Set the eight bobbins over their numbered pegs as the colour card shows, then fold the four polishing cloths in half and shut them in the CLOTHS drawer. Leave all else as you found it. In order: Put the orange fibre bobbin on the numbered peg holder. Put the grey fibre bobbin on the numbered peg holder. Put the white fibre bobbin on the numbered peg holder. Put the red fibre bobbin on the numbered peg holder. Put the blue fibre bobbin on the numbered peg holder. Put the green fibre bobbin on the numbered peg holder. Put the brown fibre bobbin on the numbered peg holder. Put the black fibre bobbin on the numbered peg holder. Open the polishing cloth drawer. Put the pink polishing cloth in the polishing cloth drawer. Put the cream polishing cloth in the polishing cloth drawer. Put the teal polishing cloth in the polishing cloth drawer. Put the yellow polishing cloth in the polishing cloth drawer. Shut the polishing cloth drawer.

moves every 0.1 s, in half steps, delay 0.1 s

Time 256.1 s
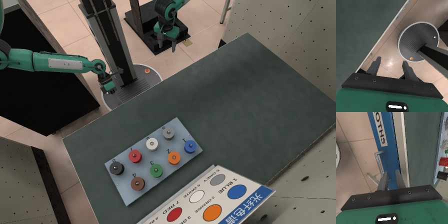C565 R424707366535577447543436436032e327620372 L491669424500600499410500543066e557591486

R445438527527514512500 L494500522
R445444520531514514525 L494500522500500500513
R444444519531514514500 L493498523
R444444519531516514524 L493498523500500500513
R445446520531516514500 L493498523
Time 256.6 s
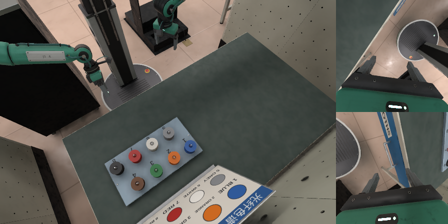C565 R410692373523590464540457419078e316608367 L490669430500600499410500543092e557591490

R451448518531514514511 L494500522500500500506
R459458516526512510500 L496500518
R473470511518508506500 L497500512
R485484507508504504500 L498498507
R494494502504502502500
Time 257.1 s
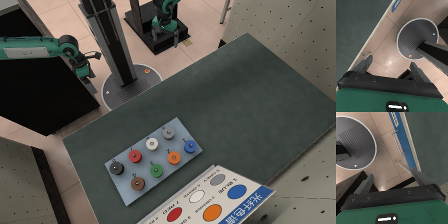C565 R399680377511598484532481407110e308598362 L489669434500600499410500543110e557590493

hold
R498500501500500500500
hold
hold
hold
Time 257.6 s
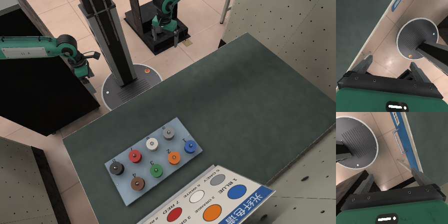C565 R398679377510598485532483407110e308597362 L489669434500600499410500543110e557590493

hold
hold
hold
hold
hold
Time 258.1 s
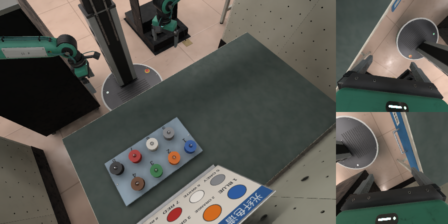C565 R398679377510598485532483407110e308597362 L489669434500600499410500543110e557590493

hold
hold
hold
hold
hold
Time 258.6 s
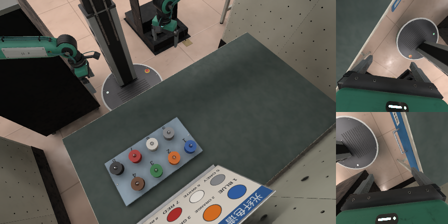C565 R398679377510598485532483407110e308597362 L489669434500600499410500543110e557590493

done
